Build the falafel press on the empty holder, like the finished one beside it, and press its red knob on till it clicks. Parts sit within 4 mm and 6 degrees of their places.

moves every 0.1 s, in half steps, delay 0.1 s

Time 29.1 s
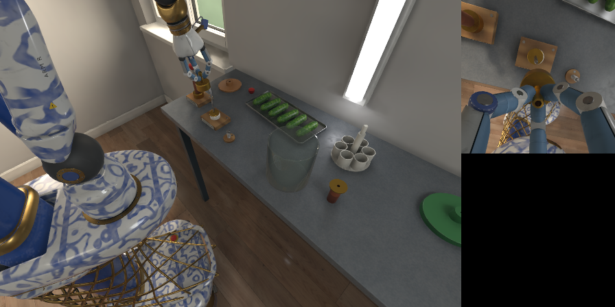C549 R469589413513598514544507410007t500488645i511505646m491505645e424501336

R520508530500500504500e552514515
R522520535
R518526529499500502500
R508530516
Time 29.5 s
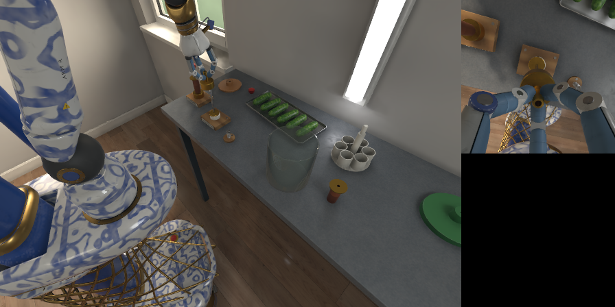C549 R473592418511598514544508410007t500488645i511505646m491505645e433503339

R504530506
R500524500
R498520499
Rt501516491i480488485m517489488
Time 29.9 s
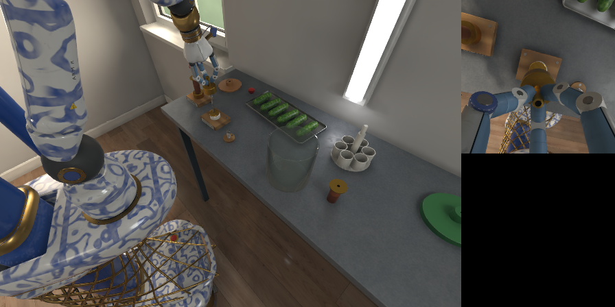C549 R473597420511598514544508410007t500488645i511505646m491505645e437505342

hold
hold
hold
R501518498499500502500
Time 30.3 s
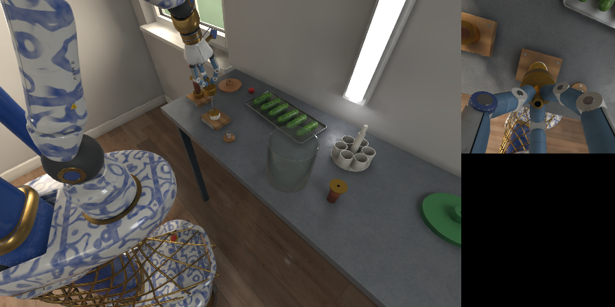C549 R473598420511598514544508410007t500488645i510505645m490505645e438505342

R501538498
R500556500499500502500
R500562500
R501568498
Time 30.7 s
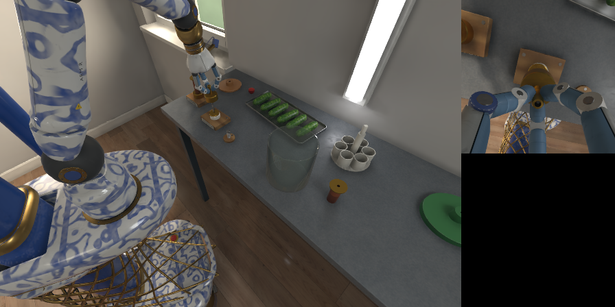C549 R473607420510599513544508410007t500488645i510505645m490505645e441507344

R501568498
R499554497
R498536499e520514508
R498526499e517512505
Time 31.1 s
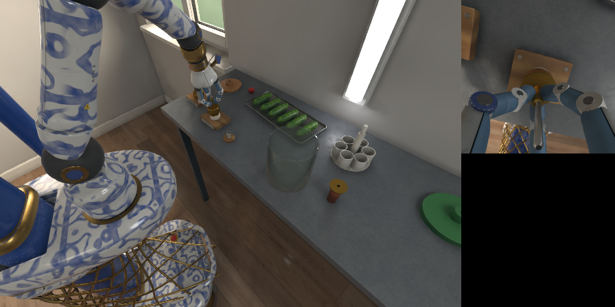C549 R474620420510599513544507410007t500488645i510505645m490505645e446510348

R501526498e512510507
R500524500e508508512
R500522500e509508510
R500514500e506506507
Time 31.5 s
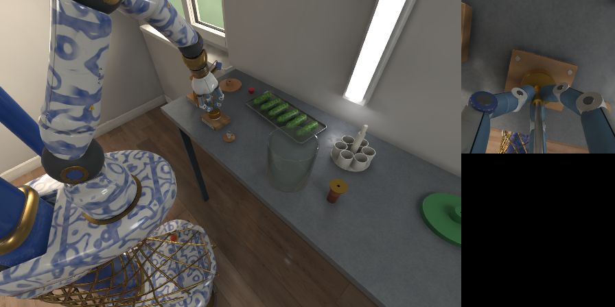C549 R474625420510599513544507410007t500488645i510505645m490505645e449513350

Re501502503
R498502499
hold
Rt501512493i485490490m513492492
Rt500504498i495496497m505497498
Rt500499500i501500500m499500500
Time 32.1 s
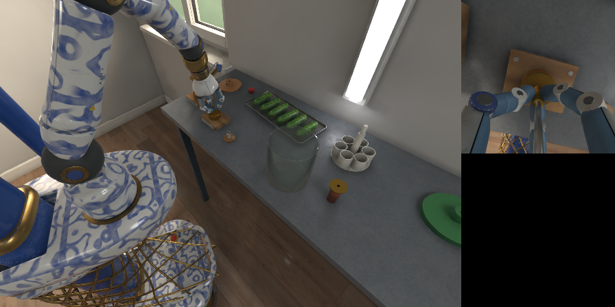C549 R474626419510599513543508410007t500488645i510505645m490505645e449513351

Rt500499500i501500500m499501500
Rt500498500i501501500m498501500
Rt500498500m498501500
Rt500497500i502501499m497501500
Rt500498500
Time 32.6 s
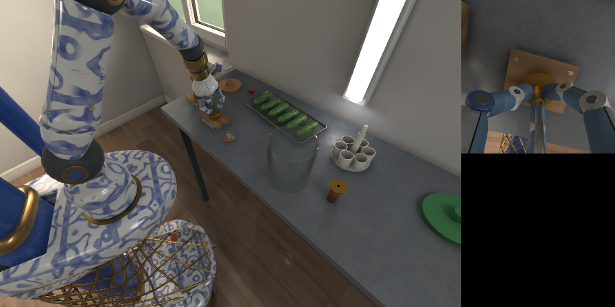C549 R474627419510599513544508410013t500485646i513507646m488506646e449513351

hold
Rm499501500
R500498500t500497500i503502501m496503500
R500482500t500495501i504503502m495504501
R500460500i504503501
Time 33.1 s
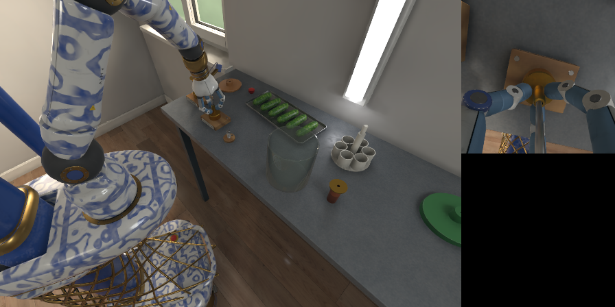C549 R474626419510599513544508410019t500482646i516508645m485508646e449513351

R500434500
R502416501i501501500
R500406500t500499500
R503404499
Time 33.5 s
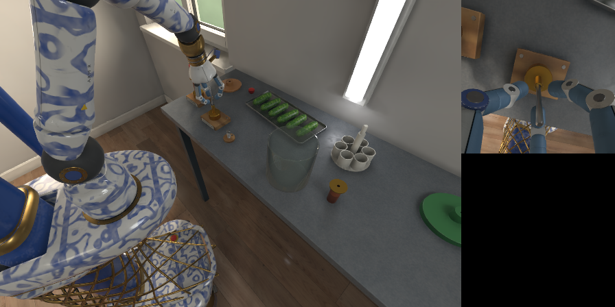C549 R474612420510599513544508410027t500479647i519511646m482511647e444509346

R508410490
R516422483
R523450475499500502500
R523476475
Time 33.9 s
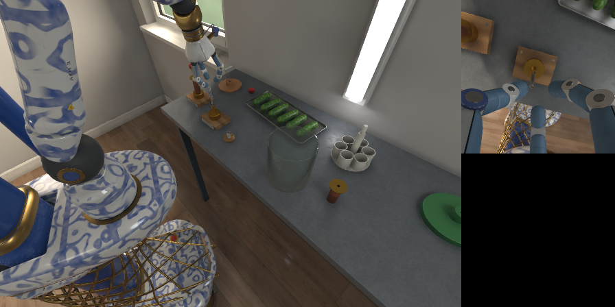C549 R476594417510599514544508410027t500478646i519511646m481511647e436505341

R516494483
R507498494
hold
hold
